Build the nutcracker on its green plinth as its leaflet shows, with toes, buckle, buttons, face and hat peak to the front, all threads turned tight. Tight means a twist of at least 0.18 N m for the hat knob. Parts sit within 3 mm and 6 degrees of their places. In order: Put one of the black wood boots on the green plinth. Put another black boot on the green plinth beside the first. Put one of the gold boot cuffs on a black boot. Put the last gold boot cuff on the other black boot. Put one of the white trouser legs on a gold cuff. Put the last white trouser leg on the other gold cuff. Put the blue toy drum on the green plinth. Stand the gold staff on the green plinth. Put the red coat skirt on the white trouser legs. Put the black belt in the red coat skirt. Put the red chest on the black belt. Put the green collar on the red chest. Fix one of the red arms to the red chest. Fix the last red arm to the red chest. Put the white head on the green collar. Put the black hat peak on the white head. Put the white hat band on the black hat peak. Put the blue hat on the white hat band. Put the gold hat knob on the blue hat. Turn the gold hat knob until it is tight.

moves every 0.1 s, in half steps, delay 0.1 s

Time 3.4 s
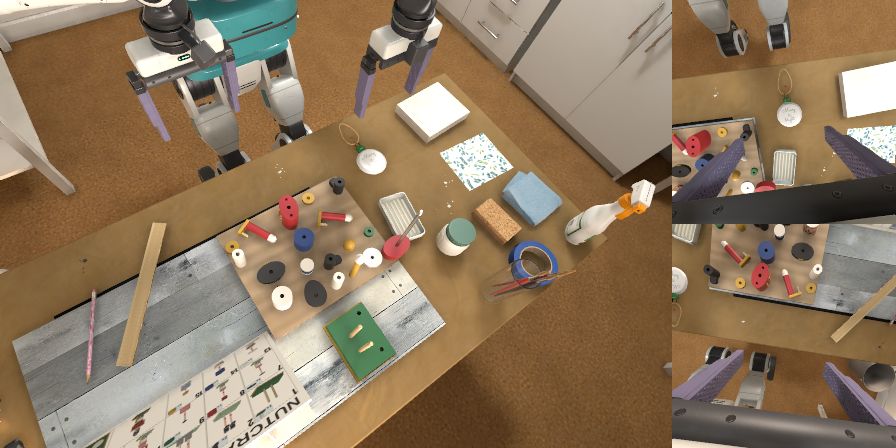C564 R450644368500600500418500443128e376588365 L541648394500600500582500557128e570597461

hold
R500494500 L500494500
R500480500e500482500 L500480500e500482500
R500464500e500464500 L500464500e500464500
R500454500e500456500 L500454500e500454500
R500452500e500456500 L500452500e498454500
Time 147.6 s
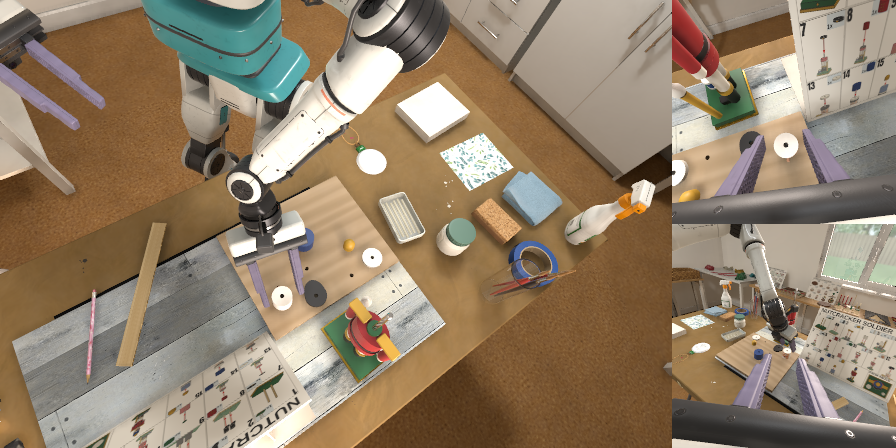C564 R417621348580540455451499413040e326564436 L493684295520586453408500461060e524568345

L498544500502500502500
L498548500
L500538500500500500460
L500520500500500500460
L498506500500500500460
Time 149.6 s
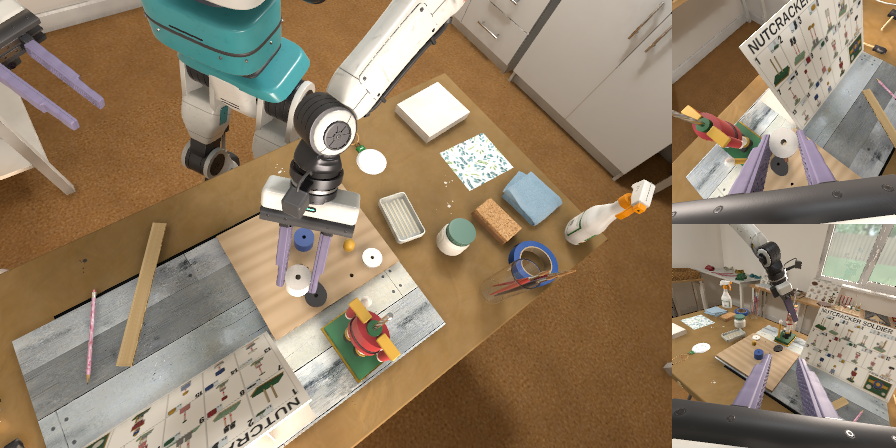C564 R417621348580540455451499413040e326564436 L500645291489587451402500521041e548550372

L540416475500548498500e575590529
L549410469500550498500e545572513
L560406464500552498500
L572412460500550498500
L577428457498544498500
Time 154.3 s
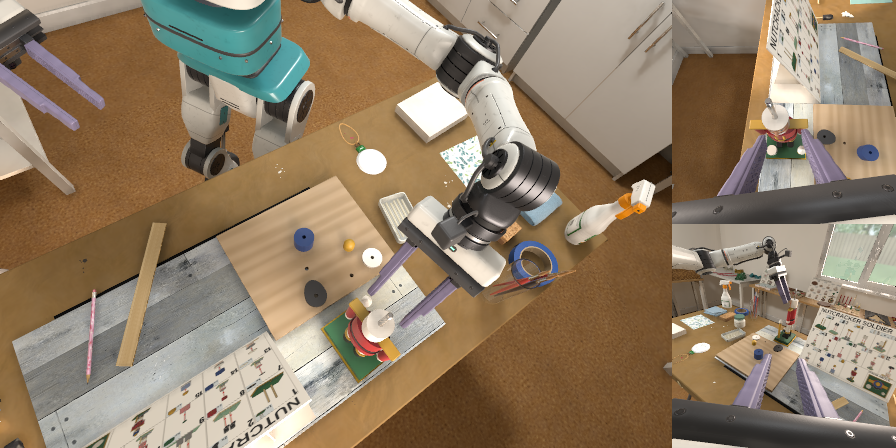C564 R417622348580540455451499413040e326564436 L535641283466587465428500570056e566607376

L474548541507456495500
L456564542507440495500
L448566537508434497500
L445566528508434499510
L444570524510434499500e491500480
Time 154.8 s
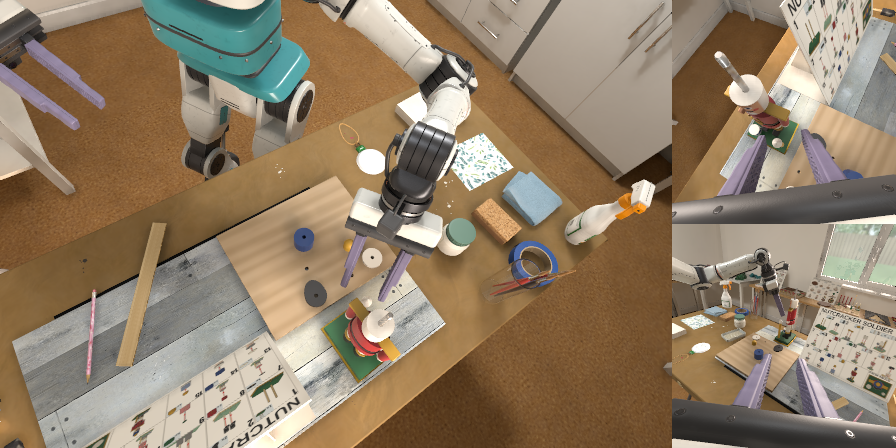C564 R417621348580540455451499413040e326564436 L526655293488590459404500528056e565623383

L444574522510434501500e479502463
L447582521510432501500e460532458
L453588515508440503500
L462592509506458503500
L479582507504474503500
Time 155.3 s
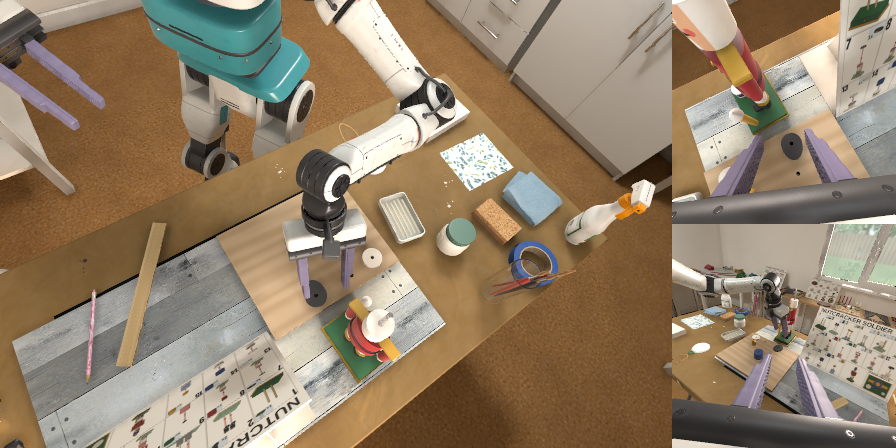C564 R417621348580540455451499413040e326564436 L512677297511593466405500470066e556630374

L493560505
L500536502
L502516500
hold
hold
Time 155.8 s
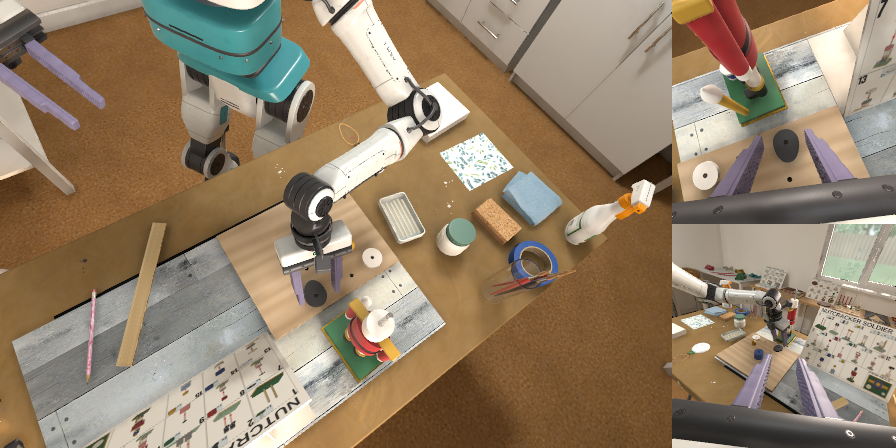C564 R417621348580540455451499413040e326564436 L510689298513594468407500463066e552636375

hold
L500520500
L500540500500498500500
L500544500
L500534500500500500460
L498518500500500502460
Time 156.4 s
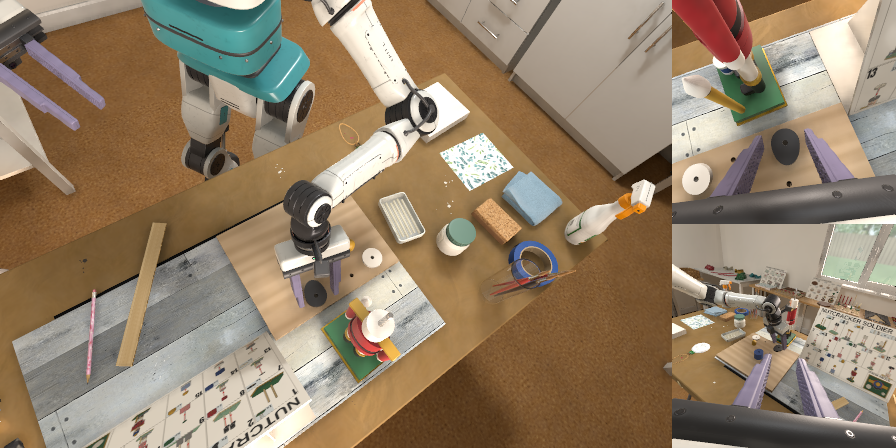C564 R417621348580540455451499413040e326564436 L510695298513594468407500462066e551638376

L500506500500500500460
L500500500500500500500
L500500500500500500460
L500500500500500500490
L500496500500500500490
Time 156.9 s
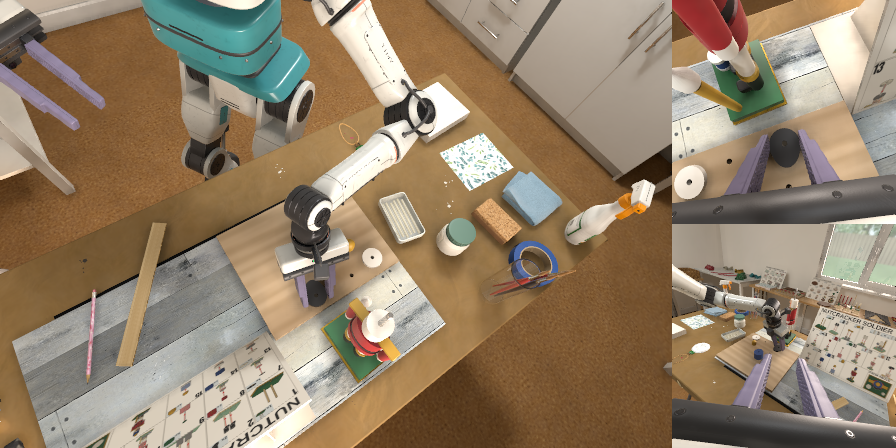C564 R417621348580540455451499413040e326564436 L510698298512594468407499462046e551639376

L500478500500502500490
L500452498500506500500
L500418498500518500500
L500394498500530500500
L503380496502540500500e532440488
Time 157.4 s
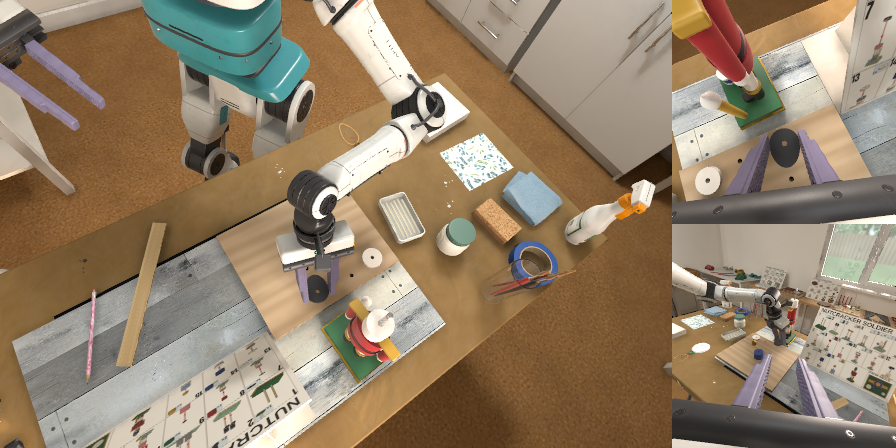C564 R417621348580540455451499413040e326564436 L510684298509594467404499471046e554635375

L505376495502548500500e528438488
L505374491502554500500e526436490
L508374489500558500500e516440486
L512376484500560500500
L515380480500560500500
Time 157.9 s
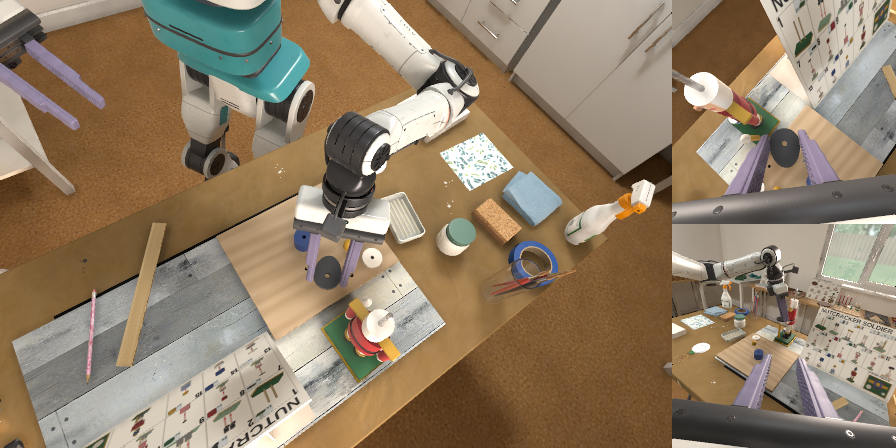C564 R417621348580540455451499413040e326564436 L512650296493594467402500520046e561618372

L520388475500554500500
L522398471500550500500e463482448
L525414465500544500500e450490440
L528430460498536500500
L530440458498530498500e464458458
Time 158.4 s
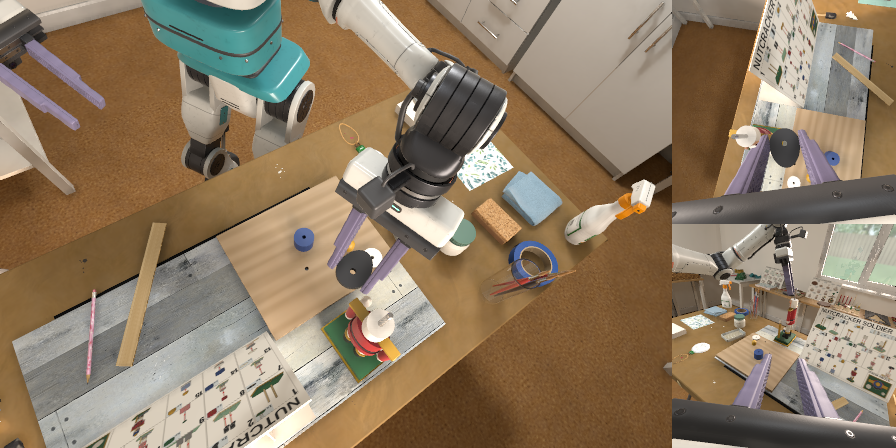C564 R417621348580540455451499413040e326564436 L518623288477594475422498563046e555609361

L537456453498528498500e471446465
L545478442498526498500e470448471
L540502447498520500500e477458478
L527518464496512497500e490478488
L515518480496506497500
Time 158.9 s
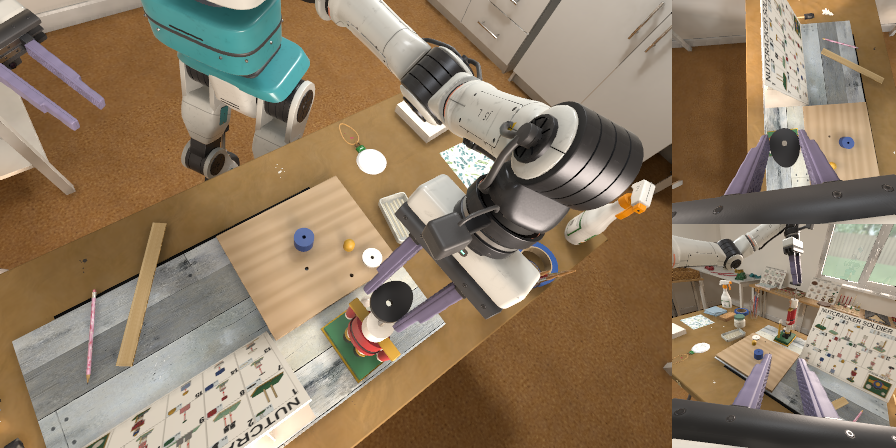C564 R417621348580540455451499413040e326564436 L528616276471594481439498579046e545596351

L507510491498502498500
hold
hold
hold
L500504498500492500500
L500506498500488500500
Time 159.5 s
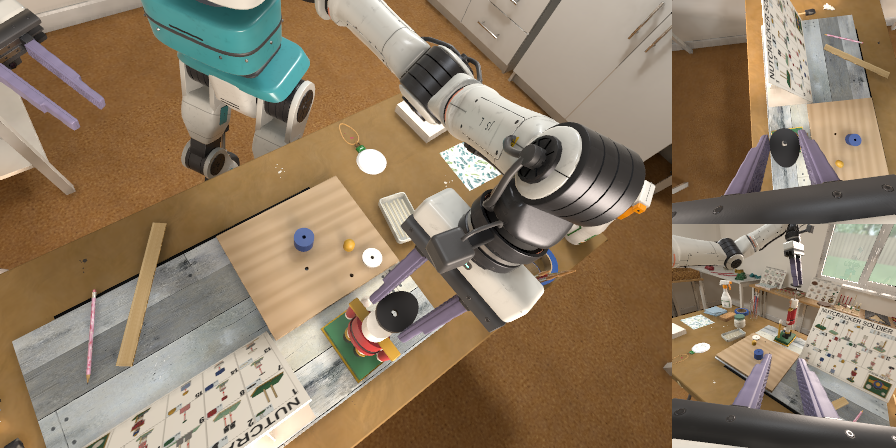C564 R417621348580540455451499413040e326564436 L529618274472594480441499580046e545595351

L500506500500490500500
L500506500
L500506500
L500508500
L500510500
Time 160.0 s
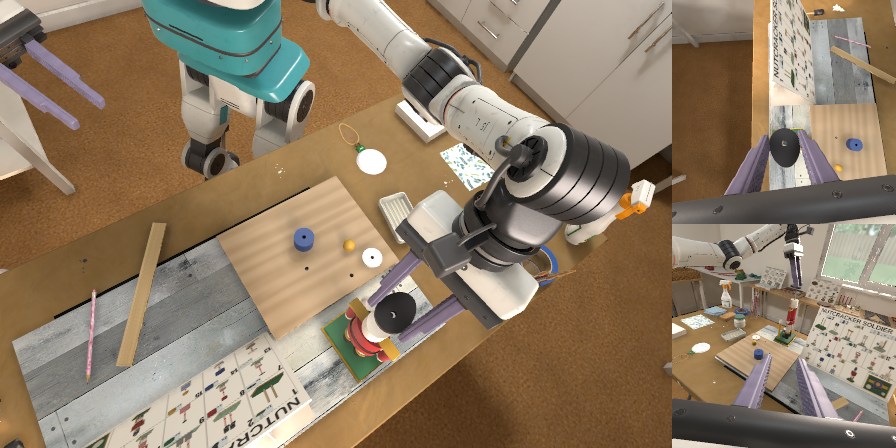C564 R417621348580540455451499413040e326564436 L529620274474594478435499576046e546597352

L500514500
L500526500
L500540500
L500550498
L500554500
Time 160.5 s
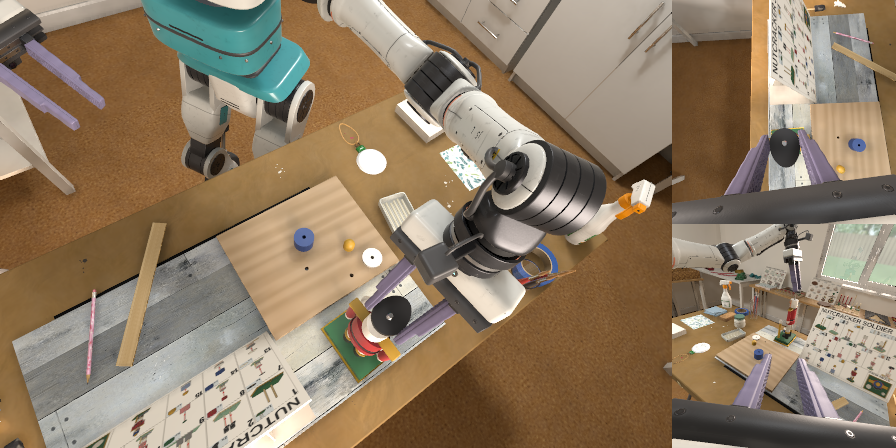C564 R417621348580540455451499413040e326564436 L529626274474594479435500576046e548600354

L500544500
L502528500
L500514500
L500504500
hold
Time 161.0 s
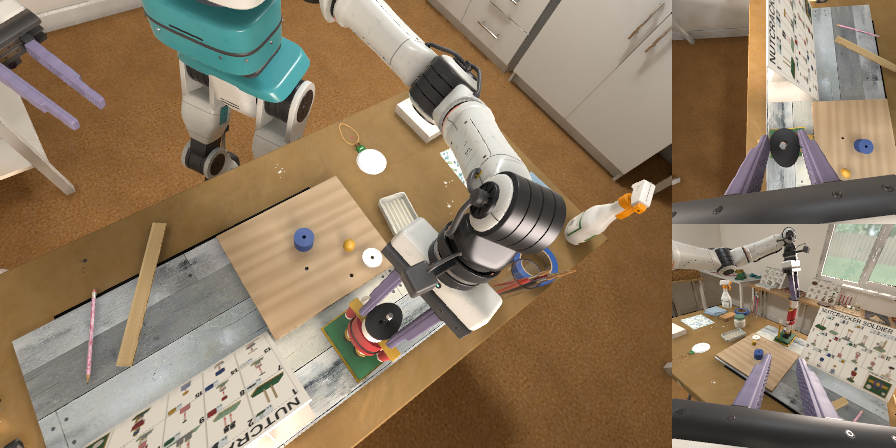C564 R417621348580540455451499413040e326564436 L529635274474594478435499576046e551603357

hold
L502502500500500500516
hold
hold
hold
hold
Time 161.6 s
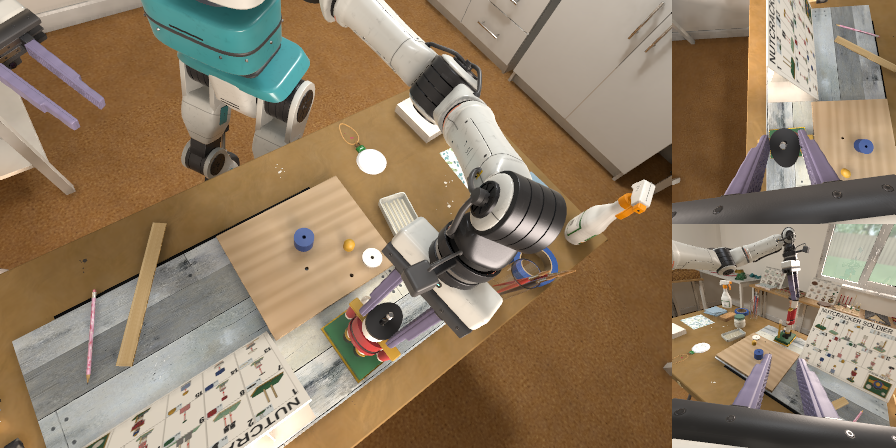C564 R417621348580540455451499413040e326564436 L529635274473594478435499576048e552603357

hold
L502498502
L514492512
L532488529500502500500
L547494555500508500500
